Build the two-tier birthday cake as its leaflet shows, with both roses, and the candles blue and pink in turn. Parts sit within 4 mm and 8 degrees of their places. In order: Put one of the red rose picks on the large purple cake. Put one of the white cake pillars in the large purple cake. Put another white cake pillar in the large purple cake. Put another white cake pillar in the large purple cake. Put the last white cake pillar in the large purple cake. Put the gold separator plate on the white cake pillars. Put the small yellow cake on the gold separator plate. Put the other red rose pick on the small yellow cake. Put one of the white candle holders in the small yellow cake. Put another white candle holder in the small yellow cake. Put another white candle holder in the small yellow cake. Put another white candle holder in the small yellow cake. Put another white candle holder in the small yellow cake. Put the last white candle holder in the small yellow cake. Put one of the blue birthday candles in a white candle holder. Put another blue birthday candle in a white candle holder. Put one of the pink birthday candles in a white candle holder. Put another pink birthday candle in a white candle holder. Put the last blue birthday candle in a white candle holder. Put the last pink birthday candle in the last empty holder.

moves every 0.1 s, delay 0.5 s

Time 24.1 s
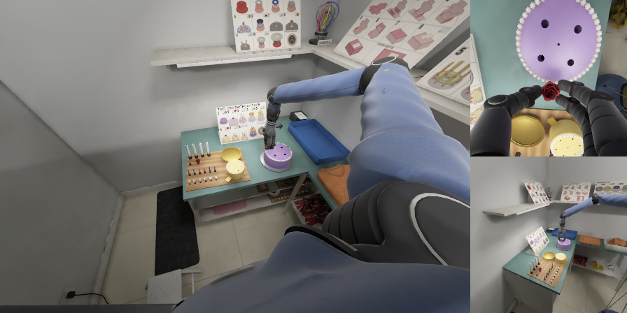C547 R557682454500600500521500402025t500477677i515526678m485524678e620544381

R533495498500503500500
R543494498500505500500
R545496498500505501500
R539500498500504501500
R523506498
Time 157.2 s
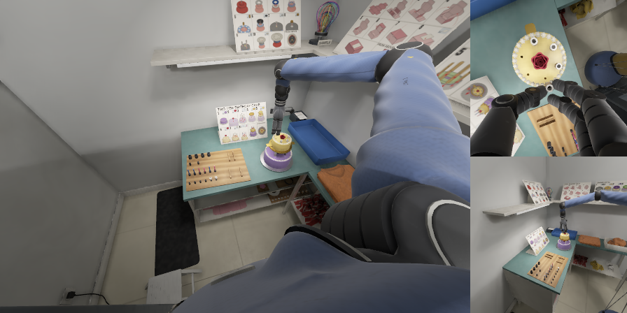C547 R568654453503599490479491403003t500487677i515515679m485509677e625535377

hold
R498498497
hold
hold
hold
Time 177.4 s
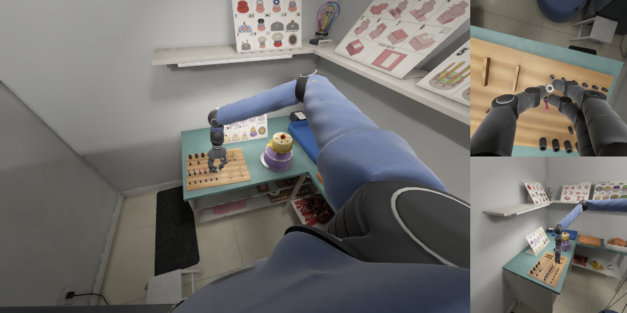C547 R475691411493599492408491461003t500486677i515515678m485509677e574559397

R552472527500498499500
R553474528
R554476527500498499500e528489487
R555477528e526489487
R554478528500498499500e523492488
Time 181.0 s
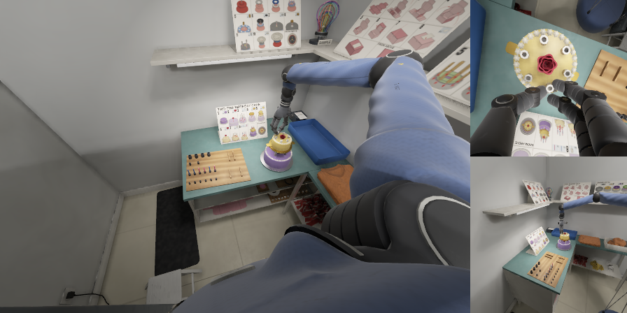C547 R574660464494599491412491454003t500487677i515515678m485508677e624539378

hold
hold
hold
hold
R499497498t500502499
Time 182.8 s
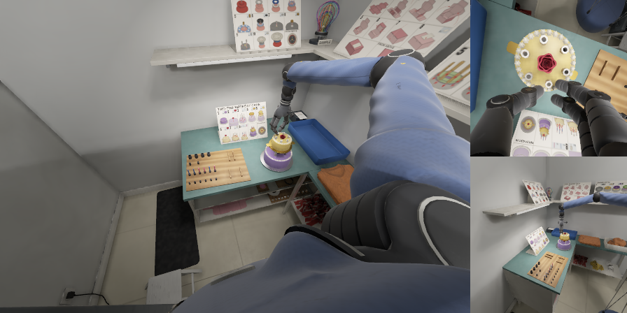C547 R573657464494599491412491454018t500479677i515522679m485517678e625538377

R436505478e468504517
R435505479499498501500e466505517
R436507478499498501500e463506517
R435507478500497501500e462506516
R436508479500497501500e458507516
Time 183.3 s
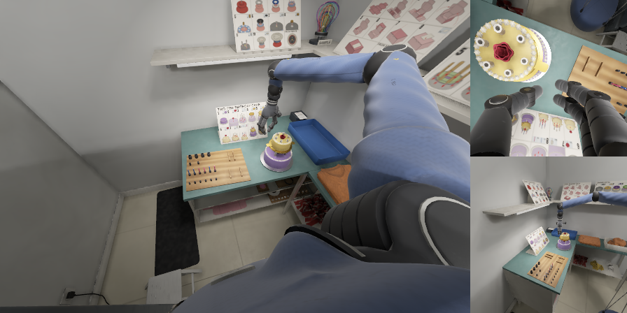C547 R546654456495599491412491453020t500478677i515521679m485520678e615537383

R436509478499497501500e455508516
R436510479499497501500
R435512479500497501500
R436513479500497500500
R436513479500497500500e447513510
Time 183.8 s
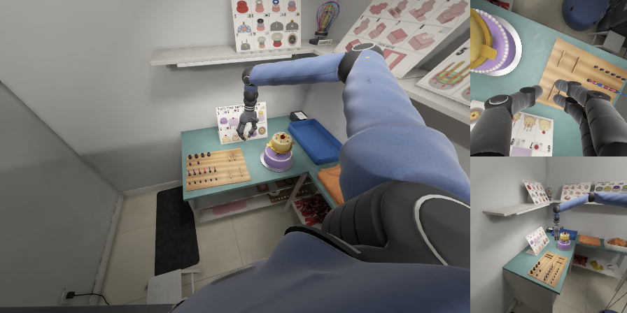C547 R516657446495599490414491450020t500478677i515521679m485520678e600537390

R437514480499497501500e447512508
R438515479e447513506
R438516479500498501500
R438520479500498500500
R439523479500498500500
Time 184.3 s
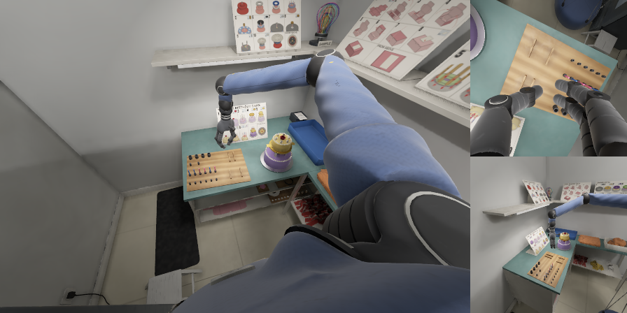C547 R483665436496599489417490445020t500478677i515521679m485520678e576544397

R440524481500498501500e442521496
R444529481e443523494
R450532483501499501500
R462533486
R475532490
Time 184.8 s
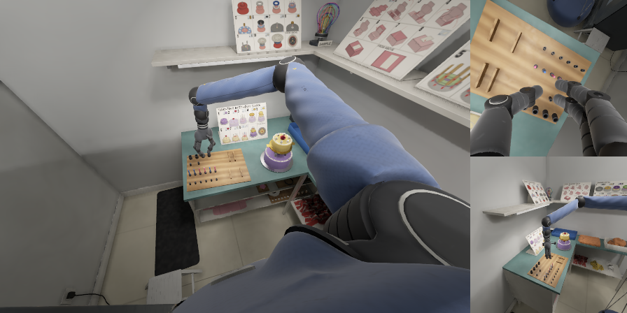C547 R451675426496599487419489442020t500478677i515521679m485520678e548550399

R489526495
R497519498
R500510499
R500502499
hold
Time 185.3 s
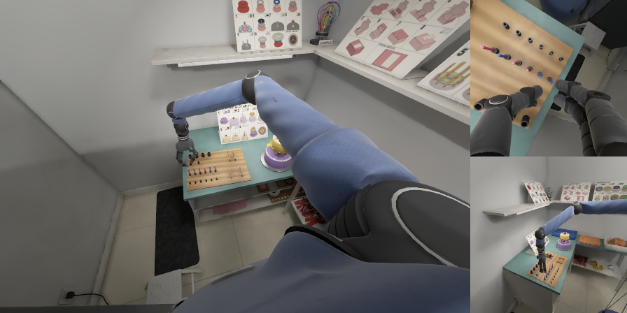C547 R424689417497599486421489440020t500478677i515521679m485520678e521560396

hold
hold
hold
hold
R501499499
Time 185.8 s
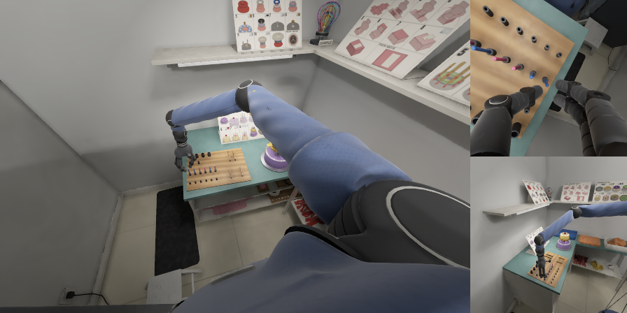C547 R421698417496599487421489440020t500478677i515521679m485520678e517566394

hold
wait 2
R499507498t500506499i500494499m500495500
R499516498500499499500
R499518498t500505500i500494500
R499513498t500504500i500495500m500495500
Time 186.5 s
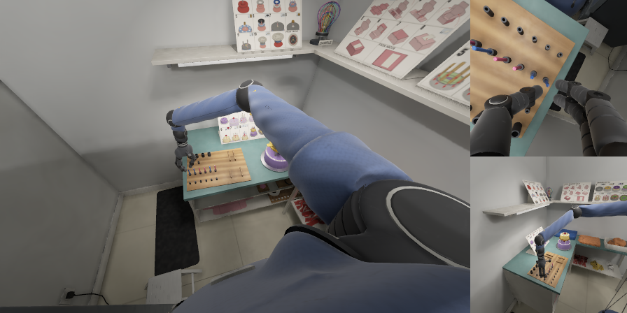C547 R421698417496599487421489440020t500478677i515521679m485520678e518567394

R500506499t500504500i500496500m500495500
Rt500505500i500495500m500495500
Rt500504500i500495500m500495500
Rt500504500i500495500m500495500
Rt500501500i500499500m500499500
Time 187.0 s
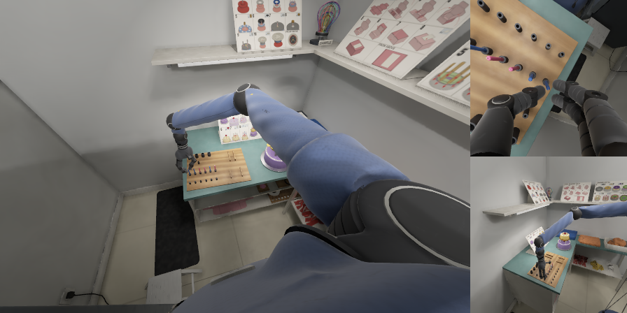C547 R421704416497599486421489439010t500483676i515516678m485516678e515570393

R500497499t500503498i500498498m500499499
R500489499e498494500
R501479499t500505498i500495498m500498499e501487502
R507464501t500504499e509480506
R516455502e521475508
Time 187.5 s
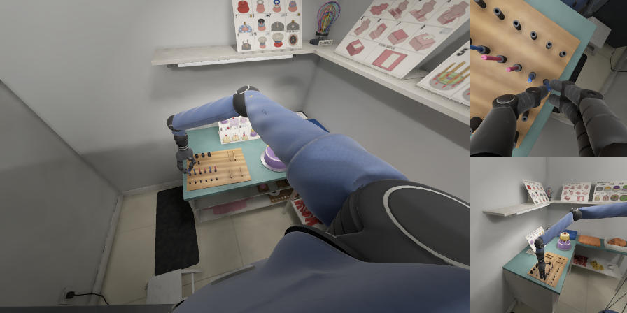C547 R421706417497599487421489439000t500488677i515510679m485509678e515571393

R531450507e535469510
R545453509
R554459511
R557464512
R559469513
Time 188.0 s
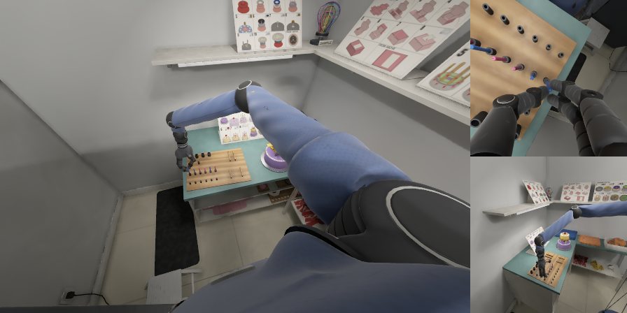C547 R422698417497599487421489439000t500490676i515510678m485507677e518566394

R560471513e552481501
R562473513e552480498
R562475513
R564477514
R564478514
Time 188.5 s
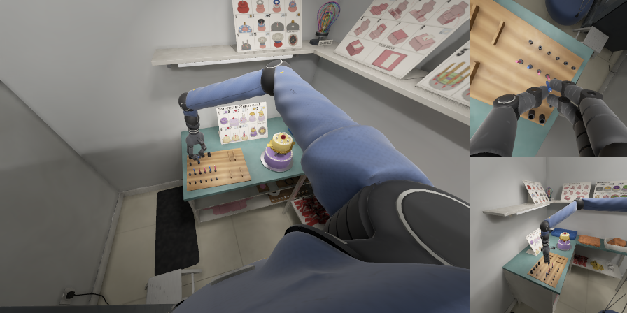C547 R445676422496599488421489439000t500490676i515510678m485507677e543550399

R564480514e548487489
R565481514
R564480513
R564481513
R565484514e539494485
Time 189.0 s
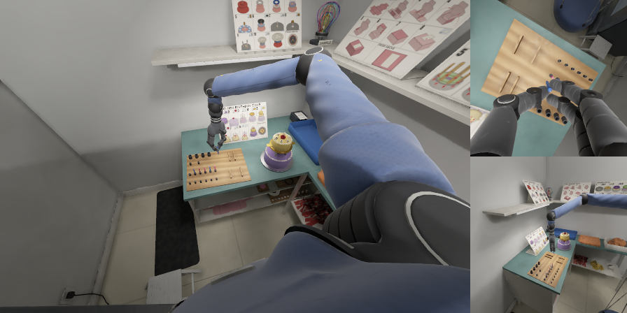C547 R480662431496599487421489439000t500490676i515510678m485507677e579540396

R565484514e537492484
R565485514
R564486513
R565487514
R565487514e526499485
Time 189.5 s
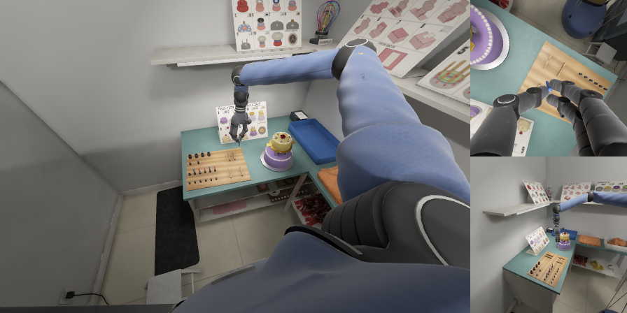C547 R513652438496599487421489439000t500490676i515510678m485507677e604534388

R565489514e524498485
R565490514e520499487
R563492513e518502488
R560494513e513502491
R554498511e507498495
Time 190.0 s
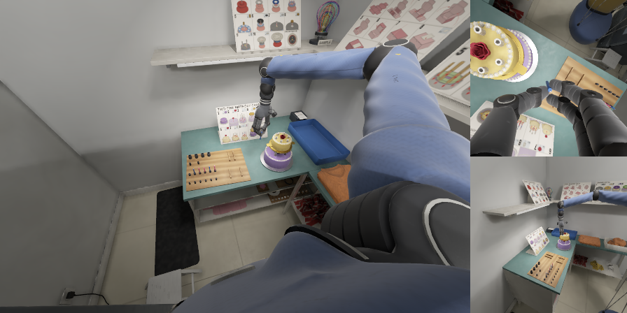C547 R548646447496599487421488439000t500490676i515510678m485507677e623533378

R542503508e502496498
R524507505e497498502
R511511501
R501507499
hold
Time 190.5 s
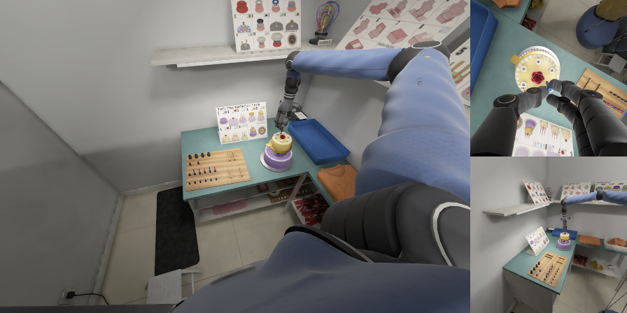C547 R578643454496599486421488439000t500490676i515510678m485507677e632533372

hold
hold
hold
hold
R498498498
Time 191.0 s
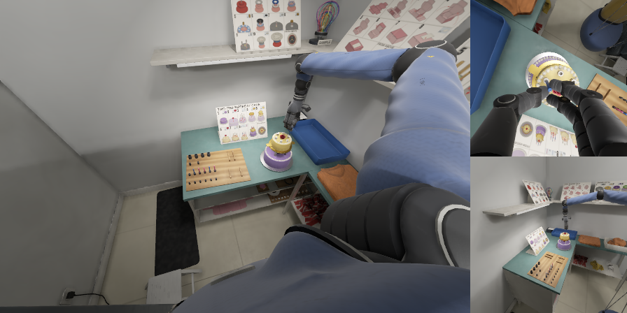C547 R590647457497599486421489439000t500490676i515510678m485507677e633532371

hold
hold
hold
R500499498
R501500499
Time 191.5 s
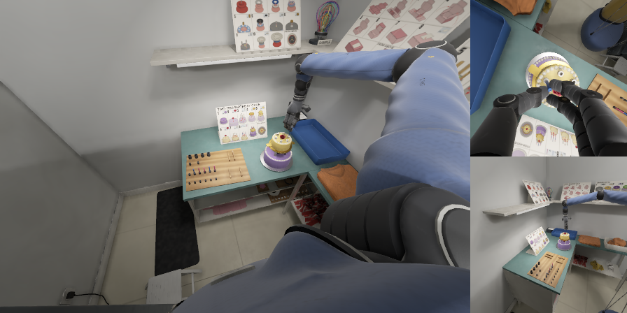C547 R590647457497599487421489439000t500490676i515510678m485507677e633532371

R501501499
R500502499
R500502498
R500501498
R500501498
R499501498
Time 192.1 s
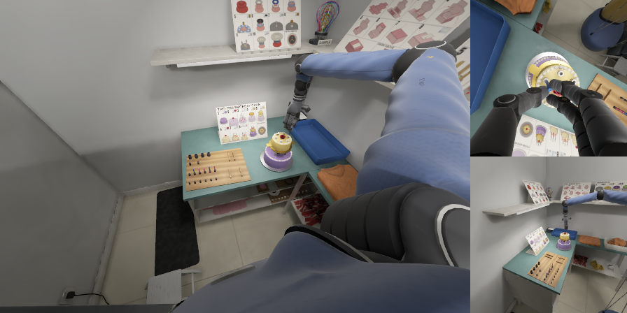C547 R590648457497599487421489439000t500490676i515510678m485507677e633533371

R499501498
R499502498
R499503498
R499503498
R500502498
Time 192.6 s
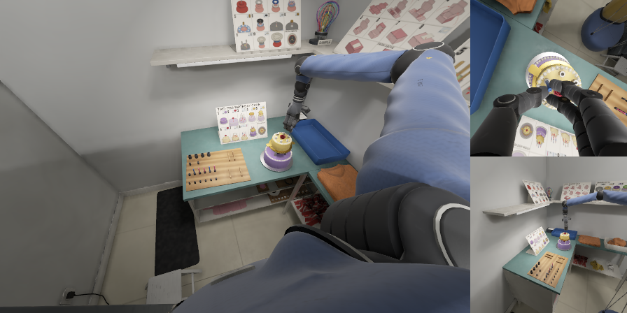C547 R590650457497599487421489439000t500490676i515510678m485507677e633533371

R500500498
hold
hold
Rt500501500i500497499
R499497498t500499500i500499500
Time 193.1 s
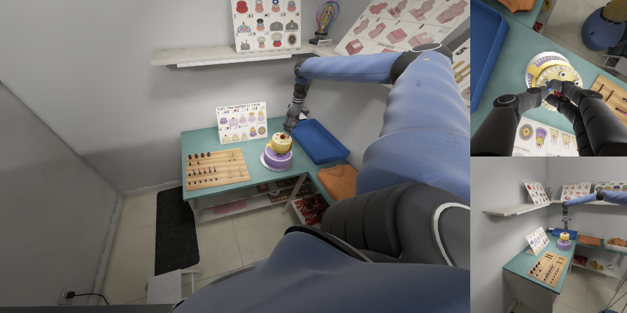C547 R590652457497599487421489439000t500490676i515510678m485507677e633534371

Rt500499500i500502500m500502500
Rt500497500i500503500m500503500
R500497498t500496500i500504500m500505500
R500494498t500492500i500508500m500509501
R500486499t500492500i500508500m500510501
R498479498m500509501
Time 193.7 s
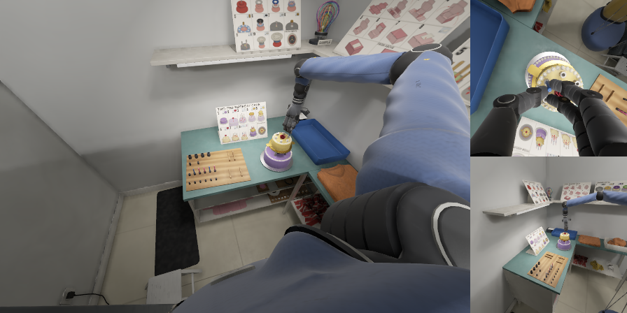C547 R590652457497599487421489439000t500488677i515511678m485507677e633534371

R490476496
R479479493
R462486491e485493510
R448495487e481495513
R438501484e477498516
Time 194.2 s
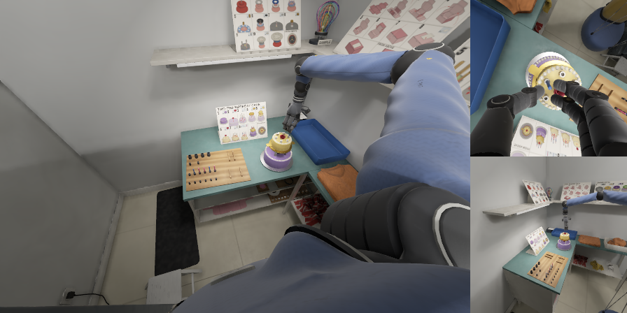C547 R590649457497599487421489439015t500480677i515519678m485516678e633534371

R435504483e475500517
R435505483500499501500e472500518
R435507483e471502518
R434509483500499501500e466502520
R436509483500499501500
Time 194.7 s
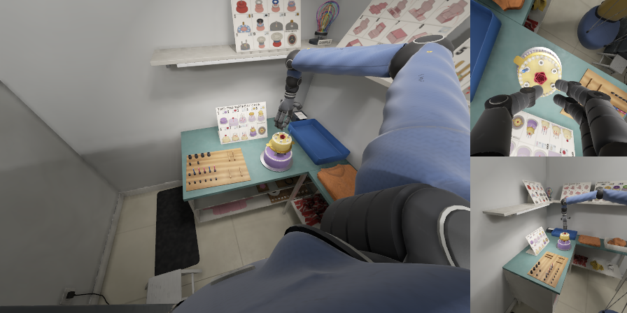C547 R569643452497599487421490439020t500479677i515521678m485520678e628530374

R435510483
R435511483500499501500
R436512483e457507519
R436513483500498501500e455507518
R436514484e453510517
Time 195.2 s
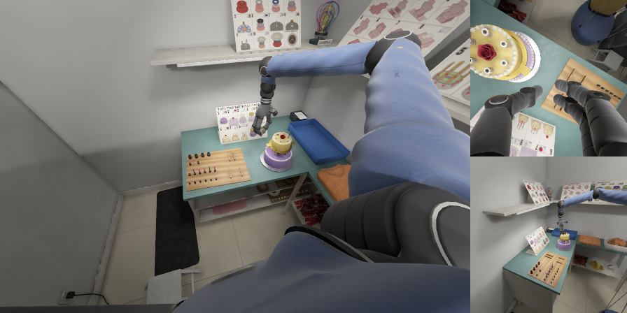C547 R539647445498599487422490438020t500479677i515521678m485520678e616529381

R436515484500499501500e451513516
R437515484500499501500e450513514
R437517483e449513512
R437519483501499501500e448515510
R437520484501498501500e445518508
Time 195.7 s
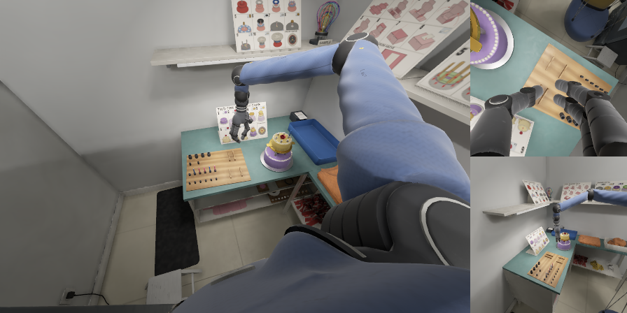C547 R502655436498599487424490436020t500479677i515521678m485520678e590532393

R438521484e446521506
R439524484500499501500e445522504
R441527484e445523502
R443531485e444525499
R447535486
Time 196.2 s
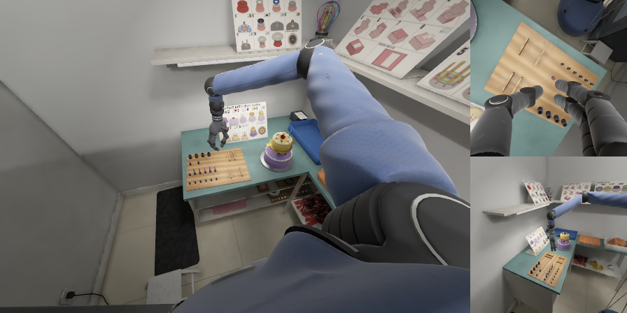C547 R473663429498599486425489435020t500479677i515521678m485520678e569536398

R453538487501499501500
R467537491
R480535493
R491528496
R497520498
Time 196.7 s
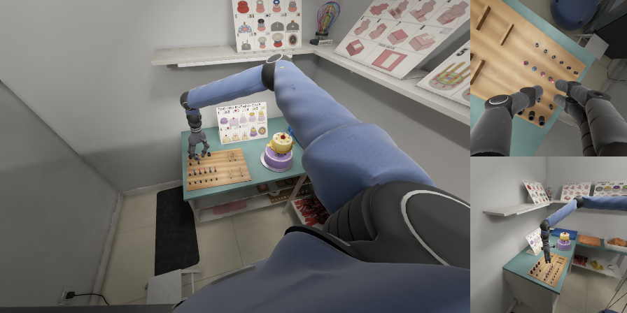C547 R442678422498599486426489434020t500479677i515521678m485520678e540547399

R501509500
hold
hold
hold
hold
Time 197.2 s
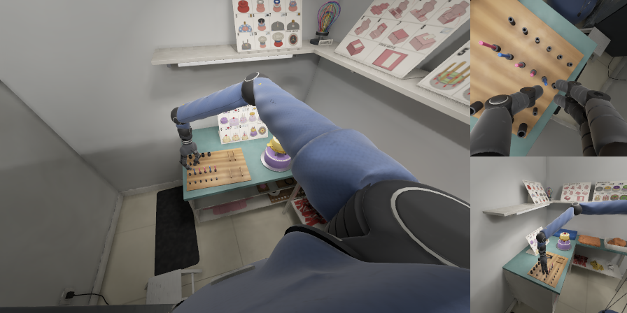C547 R429696418498599486427489433020t500479677i515521678m485520678e523560396

hold
R500499499
R501499499
hold
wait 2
R499508499t500505500i500494500m500495500
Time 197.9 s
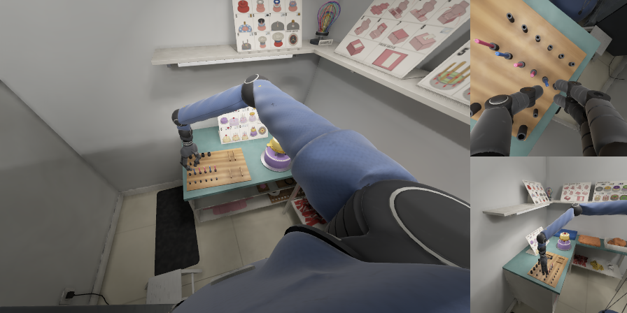C547 R429698418497599486427489433020t500479677i515521678m485520678e523562396

R499516499
R499518498t500505500i500494500m500495500e489512496
R499513498t500505500i500494500m500495500
R500506498t500505500i500494500m500495500
Rt500505500i500494500m500495500
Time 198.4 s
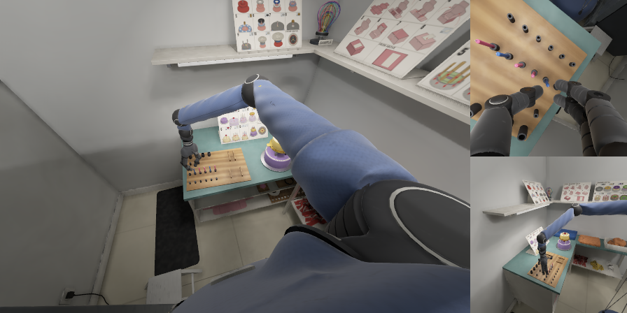C547 R430698419497599486427489433020t500479677i515521678m485520678e523562396

Rt500505500i500494500m500495500
Rt500501500i500499499m500495500
Rt500502498i500497498m500499499
R499497499t500503498i500496498m500499499
R499490499t500505498i500495498m500499499
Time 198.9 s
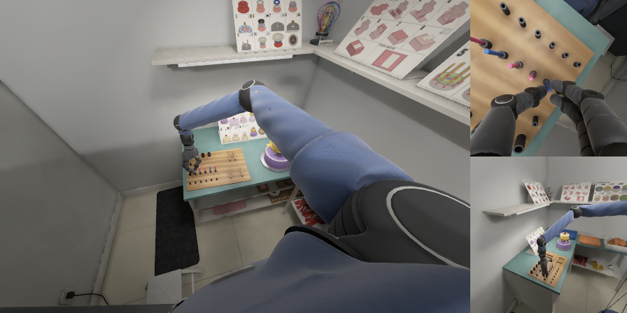C547 R430706419497599486427489433002t500487677i515511679m485512678e521567395

R500480499t500504499
R505466499
R513457500
R526452504
R538452506499500499500e536470507
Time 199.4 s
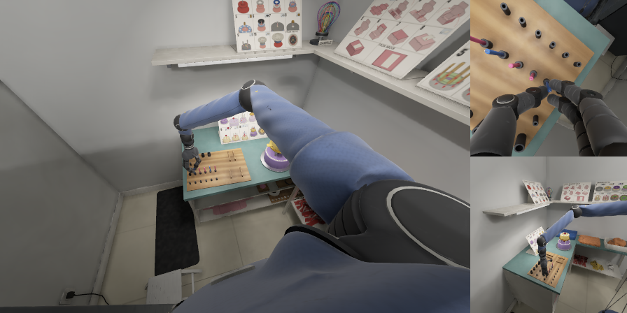C547 R429706419497599486427489433000t500489676i515510678m485508677e521567395

R548456508e543470507
R553460508499499499500e547473503
R557466509e552478502
R558468510e552480499
R559472510499499499500e551482497
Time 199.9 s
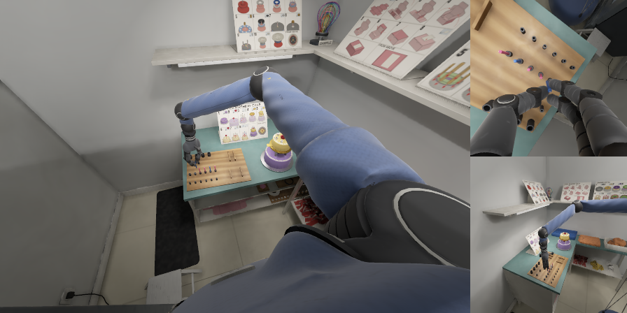C547 R439684420497599487427489433000t500489676i515510678m485507677e535553398

R559474509499498499500e547483494
R561475510
R561477509500499499500
R561477510500499499500
R562480510499498499500e544491488
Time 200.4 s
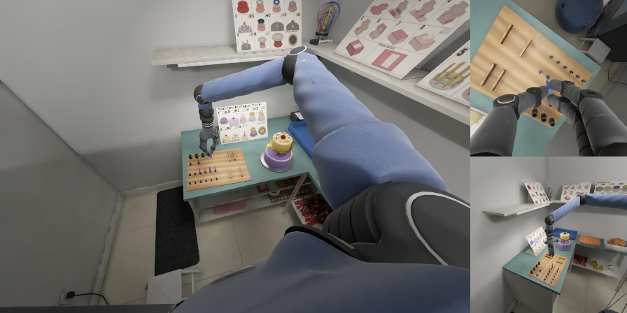C547 R464668425497599487427489432000t500489676i515510678m485507677e558541399

R562481510499498499500e544491486
R561482510e541492485
R562483509500499499500e541494483
R563483510500498499500e540495482
R563485510e537497482
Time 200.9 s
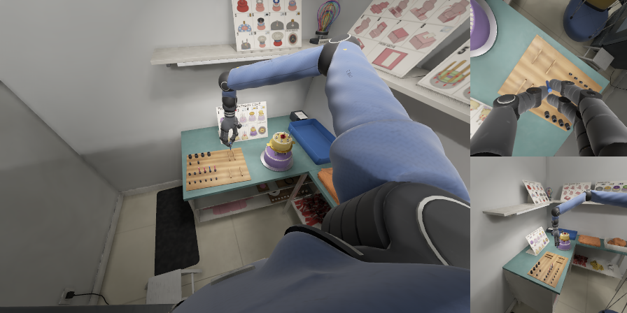C547 R496656431497599487429489430000t500489676i515510678m485507677e585533394

R562486509500499499500e533500483
R562487510500499499500e533502482
R563488510e530500482
R562491510500499499500
R557494508
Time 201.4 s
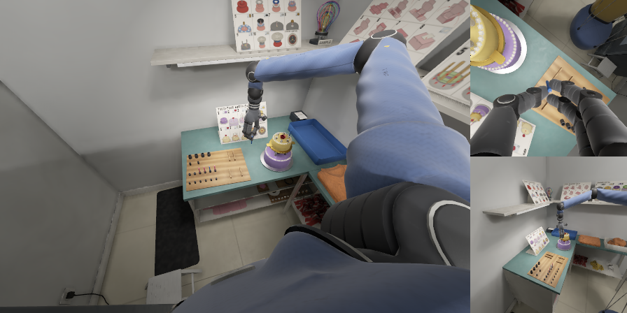C547 R529648437498599486431489428000t500489676i515510678m485507677e609529385

R549498507
R538503505
R522508503
R509511501
R500508499
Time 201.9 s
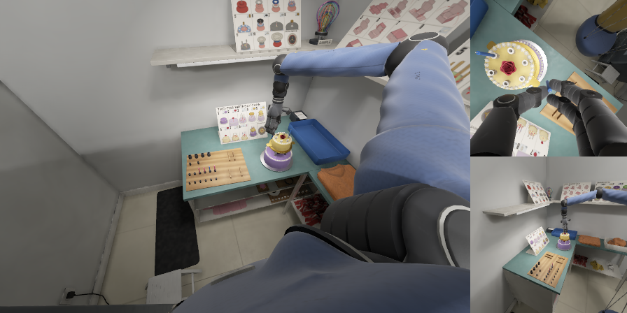C547 R561643443498599486433488427000t500489676i515510678m485507677e628529374

hold
hold
hold
hold
hold
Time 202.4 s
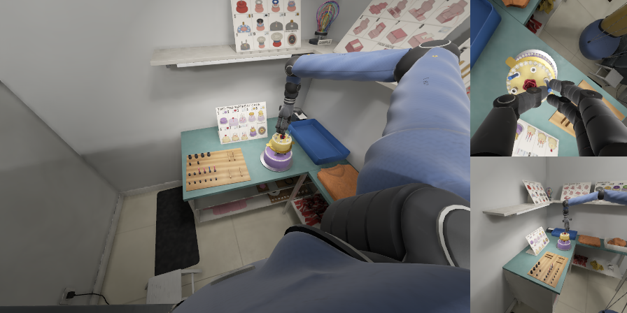C547 R575647446499599486432489427000t500489676i515510678m485507677e634532370

R499498498
R498498498
hold
hold
hold
R500499498501500500500
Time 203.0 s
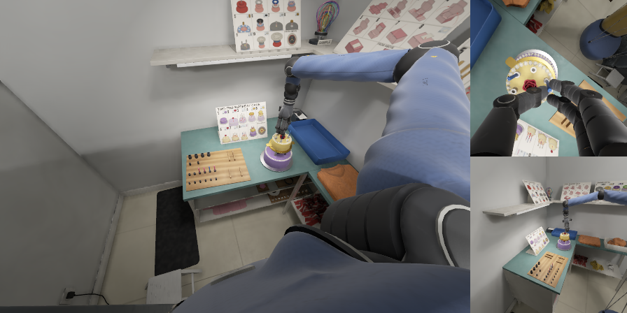C547 R575648445499599486432489427000t500489676i515510678m485507677e634532370

R501500497502500501500
R501500497502500501500
R501501498e500500500
R500501499501500500500e497498502
R499501499
R499501498
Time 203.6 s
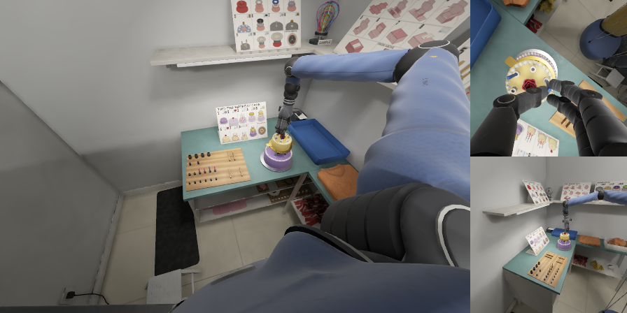C547 R575648445499599487432489427000t500489676i515510678m485507677e635532370

R500502497
R500502498
R500502498
R500503498
R499503498
